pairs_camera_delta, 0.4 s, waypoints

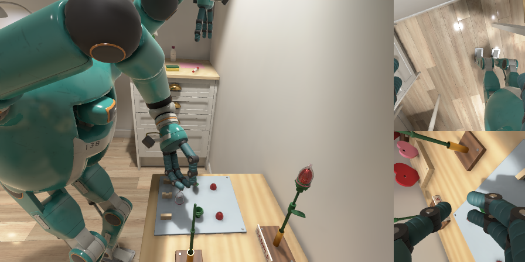R -23 124 514, 35 90 -25, -62 42 66, 17, tips 0 -18 146, 12 16 147, -12 16 147. L 22 -357 777, -7 87 49, -27 46 -85, 126, tips 0 75 145, 12 -74 147, -12 -74 147. Base. Camera 477, 7 -87 -49

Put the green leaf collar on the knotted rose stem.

R: position x=+6 y=-12 z=+34 rotation rx=+22.4 ry=+25.6 rz=+3.3 grip=+1 thumb thumb_x=+0 thumb_y=+0 thumb_z=+0 index index_x=+0 index_y=-1 index_z=+0 middle middle_x=+0 middle_y=+0 middle_z=+0 | L: position x=+0 y=-1 z=+0 | base forward=+0 left=+0 turn_left=+0.0
